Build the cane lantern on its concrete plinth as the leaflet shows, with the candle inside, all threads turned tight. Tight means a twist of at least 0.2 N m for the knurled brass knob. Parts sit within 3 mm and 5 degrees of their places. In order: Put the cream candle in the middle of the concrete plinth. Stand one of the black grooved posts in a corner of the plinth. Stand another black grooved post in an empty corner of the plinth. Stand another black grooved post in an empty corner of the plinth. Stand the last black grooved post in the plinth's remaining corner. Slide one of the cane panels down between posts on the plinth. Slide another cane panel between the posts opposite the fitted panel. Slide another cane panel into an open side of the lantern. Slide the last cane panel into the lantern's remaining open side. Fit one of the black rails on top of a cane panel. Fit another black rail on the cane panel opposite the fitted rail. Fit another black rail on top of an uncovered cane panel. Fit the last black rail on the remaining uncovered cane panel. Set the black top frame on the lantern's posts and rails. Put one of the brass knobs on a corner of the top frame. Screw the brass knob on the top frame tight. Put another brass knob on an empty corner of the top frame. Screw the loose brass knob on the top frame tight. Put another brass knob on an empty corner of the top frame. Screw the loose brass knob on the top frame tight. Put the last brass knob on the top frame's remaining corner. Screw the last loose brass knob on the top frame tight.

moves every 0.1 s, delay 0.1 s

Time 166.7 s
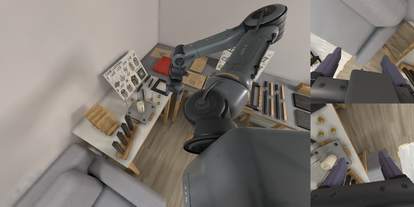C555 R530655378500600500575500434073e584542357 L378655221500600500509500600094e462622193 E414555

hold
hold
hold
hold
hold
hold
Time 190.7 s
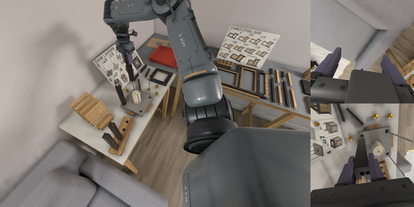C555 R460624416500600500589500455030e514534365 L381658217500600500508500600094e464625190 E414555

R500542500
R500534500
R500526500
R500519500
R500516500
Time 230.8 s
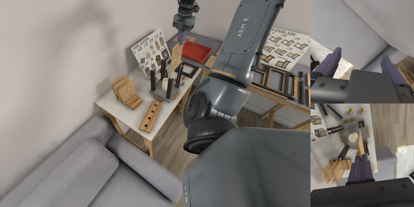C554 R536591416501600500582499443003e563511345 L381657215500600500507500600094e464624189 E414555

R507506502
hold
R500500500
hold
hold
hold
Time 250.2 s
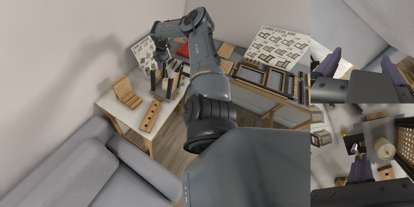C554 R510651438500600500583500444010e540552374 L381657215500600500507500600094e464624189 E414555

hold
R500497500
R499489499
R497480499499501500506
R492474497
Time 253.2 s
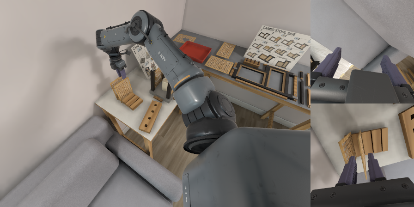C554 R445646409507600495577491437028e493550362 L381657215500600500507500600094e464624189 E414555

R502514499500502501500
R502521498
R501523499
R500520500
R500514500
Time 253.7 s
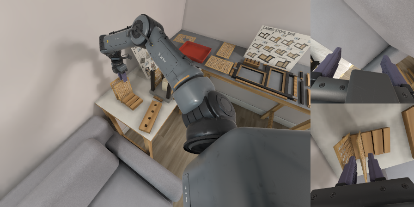C554 R445654409506600494576491436028e494554363 L381657215500600500507500600094e464624189 E414555

R500507500
hold
hold
R500500500500500500472
hold
hold
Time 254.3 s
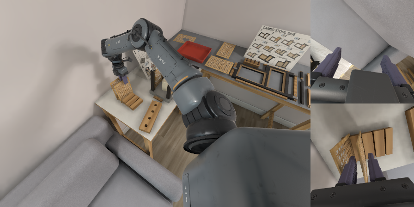C554 R445658409506600494576492436028e493556363 L381657215500600500507500600094e464624189 E414555

hold
hold
hold
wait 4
R499501500
hold
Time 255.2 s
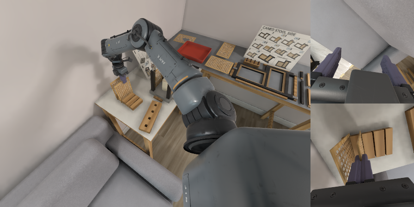C554 R445658409506600494577492436003e493556363 L381657215500600500507500600094e464624189 E414555

hold
hold
R500491500
R500481500
R500475500500501500500
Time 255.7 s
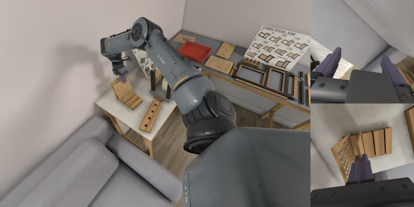C554 R445655409506600494577492436003e493555363 L381657215500600500507500600094e464624189 E414555

R502473500500502500500
R512473500501507500500
R522474499501513499500
R531473499501518499500
R535471498502521500500e548494516
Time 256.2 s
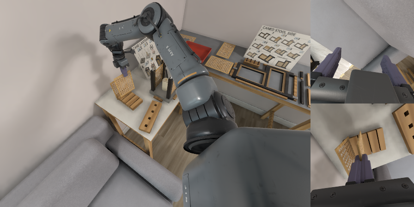C554 R452641409506600495566493426003e501546365 L381657216500600500507500600094e464624189 E414555

R535472498502521500500e548499514
R532475498501519499500
R530476498501517499500e535498505
R529476498501517500500e533493502
R530475498501518500500e531485497
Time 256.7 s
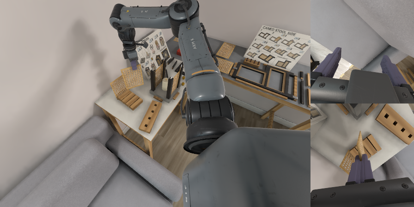C554 R468628408504600497539496408003e526544371 L381657215500600500507500600094e464624189 E414555

R532475498501519499500e529477492
R534472499501520500500e529467486
R540467499501524500500e532459478
R545463498501527500500e532455471
R545463498501527501500e530458468
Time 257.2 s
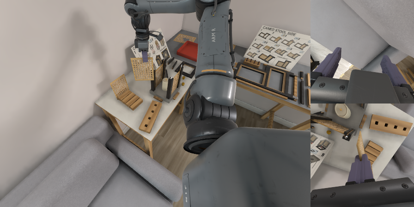C554 R489610407503600498495499400003e544530365 L381657216500600500507500600094e464624189 E414555

R542465498501525501500e527467470
R537470498501522501500e521475474
R530476499500518500500e516483480
R523482499500513500500e512491487
R516488499500510500500
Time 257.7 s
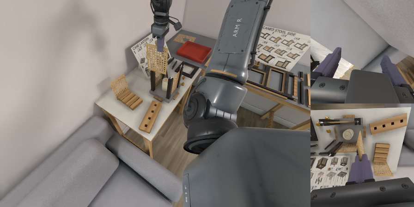C554 R509594406500600499455500411003e557513350 L381657215500600500507500600094e464624189 E414555

R510495499500507500500
R508500500500505500500
R509504500500505500500
R508505500501504500500
R504503500501502500500
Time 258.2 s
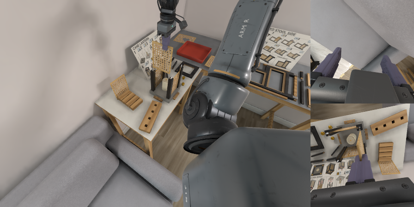C554 R515593405500600499445499416003e562513348 L381657215500600500507500600094e464624189 E414555

R501501500500501500500
hold
hold
hold
R500503500
R500505500
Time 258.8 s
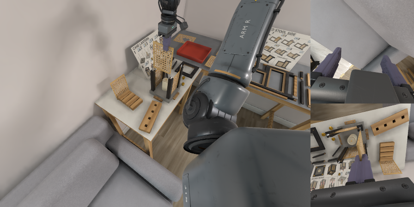C554 R516593405500600500443500418003e563514348 L381657215500600500507500600094e464624189 E414555

R500506499
R500505500
R500505500
R501505500
R501506499
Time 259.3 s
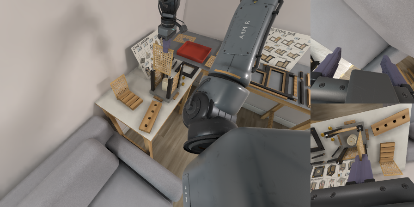C554 R516597405500600500443500418003e564515349 L381657215500600500507500600094e464624189 E414555

R500506499500500501500
R500506500
R500505501
R500505500
R500505500
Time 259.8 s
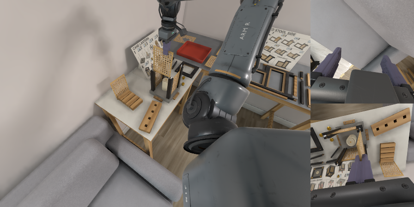C554 R516600405499600500443500418003e566517349 L381657215500600500507500600094e464624189 E414555

R500506500
R500506500
R500505500
R500505500
R500506500
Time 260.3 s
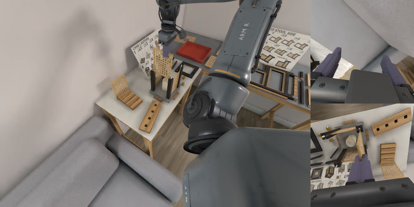C554 R516603405499600500443500418003e566518350 L381657215500600500507500600094e464624189 E414555

R500505500
hold
hold
hold
R500510500
R500521500
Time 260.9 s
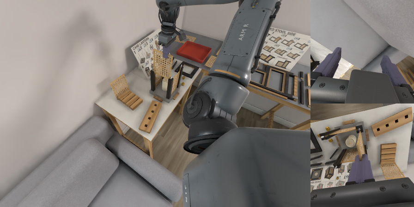C554 R516604405499600500443500418003e567519351 L381657215500600500507500600094e464624189 E414555

R500534500
R500542500
R500547499
R500547500
R500545500
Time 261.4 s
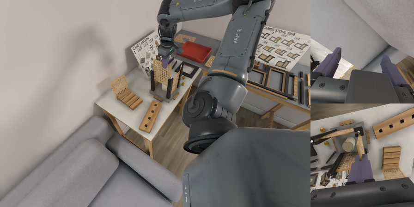C554 R516624405499600500443499418003e567528357 L381657215500600500507500600094e464624189 E414555

R500542500
R500535500
R500526500
R500519500
R500516500
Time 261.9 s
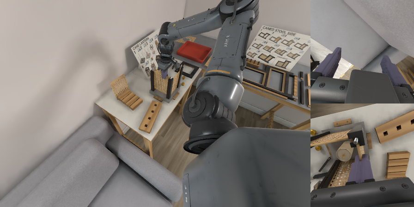C554 R516645405499600500443500418003e565537363 L381657215500600500507500600094e464624189 E414555

R500514500
R500512500
R500508500
hold
hold
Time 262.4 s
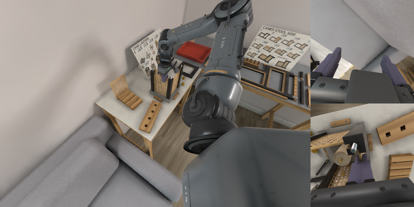C554 R516651405499600500443500418003e564540365 L381657216500600500507500600094e464624189 E414555

hold
R500500499
hold
hold
hold
R500500500500500500519
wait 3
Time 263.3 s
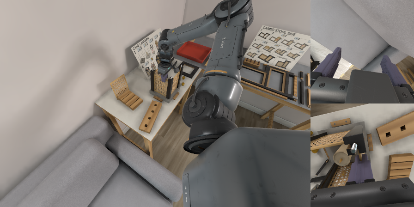C554 R516651405499600500443500418003e564540365 L381657215500600500507500600094e464624189 E414555

hold
hold
R499497500500499500522
R497489500500498500500
R493479501500496500500
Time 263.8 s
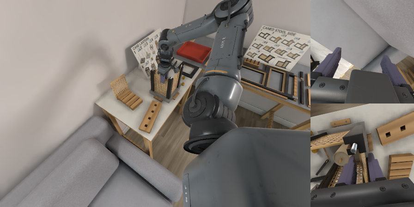C554 R516651405499600500444500417036e564539365 L381657215500600500507500600094e464624189 E414555

R487470502500493500500
R485468502500492500500
R485476501500492500500
R487485501500493499500
R490491501500494500500
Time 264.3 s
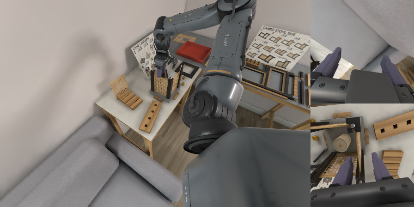C554 R509637406499600500454500411044e563535363 L381657216500600500507500600094e464624189 E414555

R490492501500494500500
R486489502500492500500
R483488502500491500500
R486492501500493500500
R490496501500495500500
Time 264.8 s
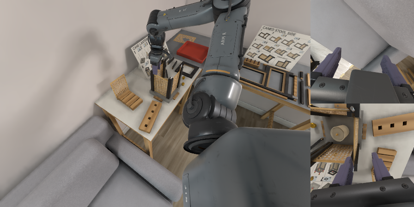C554 R502631407499600500467500406044e558534364 L381657216500600500507500600094e464624189 E414555

R490499501500494500500
R490500501500494500500
R490500501500495500500
R491500501500495500500
R490500501500494500500
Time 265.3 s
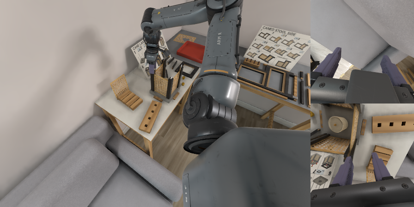C554 R496630407499600500477500403044e554535366 L381657215500600500507500600094e464624189 E414555

R489500502500494500500
R489500502500494500500
R489500501500494500500
R491500501500495500500
R490501501500494500500
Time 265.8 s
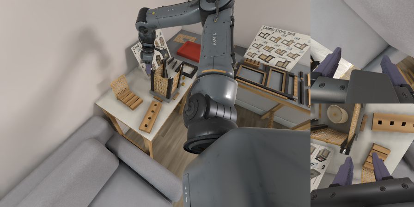C554 R491630408499600500489500401044e549536367 L381657215500600500507500600094e464624189 E414555

R482504502500491500500
R475507503501487500500
R469509503501483500500
R466511504500481500500
R466511504500481500500e468517506
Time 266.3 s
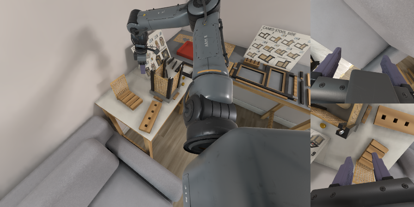C554 R479633409499600500510501400044e539541370 L381657215500600500507500600094e464624189 E414555

R469510504500482500500
R470510504500484500500
R470510503501484500500e462492492
R466511503501481500500e455488487
R460512505500477500500e448495484
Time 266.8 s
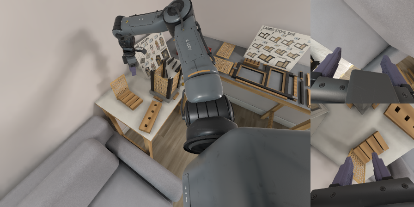C554 R462638411500600500542500409044e520544370 L381657216500600500507500600094e464624189 E414555

R457513505500477500500
R462513504500480500500
R471510503500484501500
R480506502500488501500
R488503502501493501500
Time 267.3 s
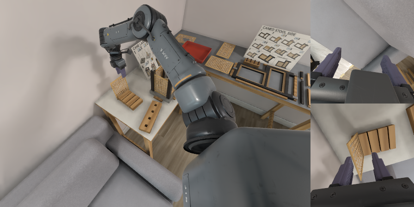C554 R442645413500600499573499432044e495547362 L381657215500600500507500600094e464624189 E414555

R495501501501497500500
hold
hold
hold
hold
R501500501
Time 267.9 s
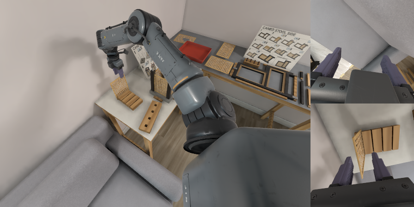C554 R438646414500600500578500437044e492548361 L381657215500600500507500600094e464624189 E414555

hold
hold
hold
R500507500500501500500
R500515501
R501521500500501501500
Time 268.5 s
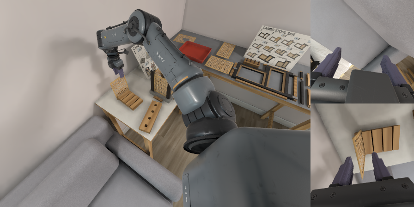C554 R439647414500600500578500437044e492549361 L381657216500600500507500600094e464624189 E414555

R501523500500501501500
R500520500
R500514500
R499507500
hold
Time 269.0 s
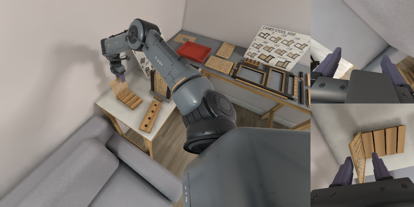C554 R439658414500600500577500436044e491555362 L381657215500600500507500600094e464624189 E414555

R500500500
R500500500500500500460
R500500500500500500460
R500500500500500500460
hold
hold
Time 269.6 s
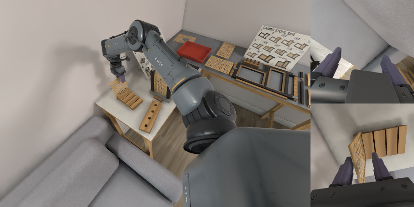C554 R439658414500600500577500436039e490556362 L381657215500600500507500600094e464624189 E414555

R500500500500500500469
hold
hold
hold
hold
